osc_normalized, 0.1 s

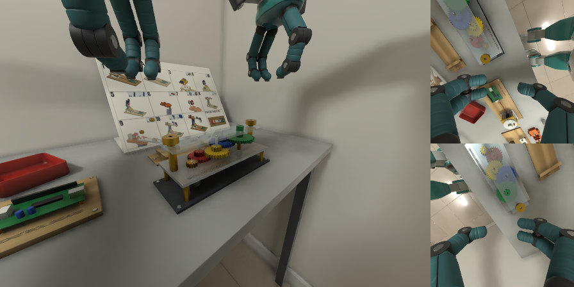R 406 -250 963, -1 -1 -100, 98 -21 -1, 46, tips 0 -32 130, 12 31 131, -12 31 131. L 358 -26 957, 0 0 -100, -97 24 0, 46, tips 0 32 130, 12 -31 131, -12 -31 131. Base. Camera 180 -38 943, 86 -38 -34, -40 -91 0

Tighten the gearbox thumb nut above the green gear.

done
